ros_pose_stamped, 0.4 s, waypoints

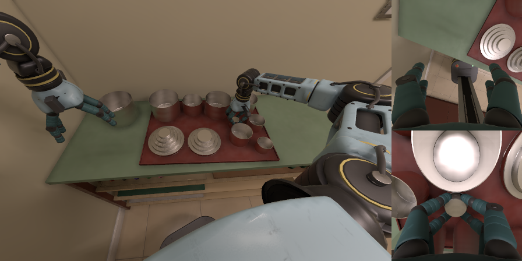R 456 -426 59, 0 0 -100, 30 96 0, 14, tips 21 -16 129, 19 15 129, -19 14 129, -19 -18 130. L 487 129 270, 0 0 -100, 0 -100 0, 112, tips 19 66 131, 19 -66 131, -19 -66 131, -19 66 131. Base. Camera 121 -35 566, 56 -28 -78, -45 -89 0
right_pose: {position: {x: 0.4559, y: -0.4260, z: 0.0594}, orientation: {x: -0.149, y: -0.989, z: -0.002, w: 0.002}}
right_gripper: {position: 0.0142}
right_thumb: {thumb_x: 0.0207, thumb_y: -0.0159, thumb_z: 0.1291}
right_index: {index_x: 0.0186, index_y: 0.0145, index_z: 0.1293}
right_middle: {middle_x: -0.0186, middle_y: 0.0138, middle_z: 0.1291}
right_ring: {ring_x: -0.0186, ring_y: -0.0176, ring_z: 0.1300}
left_pose: {position: {x: 0.4875, y: 0.1288, z: 0.2703}, orientation: {x: -1.000, y: 0.000, z: 0.001, w: 0.000}}
left_gripper: {position: 0.1117}
left_thumb: {thumb_x: 0.0186, thumb_y: 0.0661, thumb_z: 0.1310}
left_index: {index_x: 0.0186, index_y: -0.0661, index_z: 0.1310}
left_middle: {middle_x: -0.0186, middle_y: -0.0661, middle_z: 0.1310}
left_ring: {ring_x: -0.0186, ring_y: 0.0661, ring_z: 0.1310}
base: {forward: 0.0000, left: 0.0000, turn_left: 0.000}

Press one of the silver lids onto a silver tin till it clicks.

right_pose: {position: {x: 0.4559, y: -0.4262, z: 0.0592}, orientation: {x: -0.149, y: -0.989, z: -0.002, w: 0.002}}
right_gripper: {position: 0.0186}
right_thumb: {thumb_x: 0.0210, thumb_y: -0.0192, thumb_z: 0.1294}
right_index: {index_x: 0.0186, index_y: 0.0174, index_z: 0.1296}
right_middle: {middle_x: -0.0186, middle_y: 0.0175, middle_z: 0.1295}
right_ring: {ring_x: -0.0186, ring_y: -0.0208, ring_z: 0.1300}
left_pose: {position: {x: 0.4878, y: 0.1286, z: 0.2701}, orientation: {x: -1.000, y: 0.000, z: 0.001, w: 0.000}}
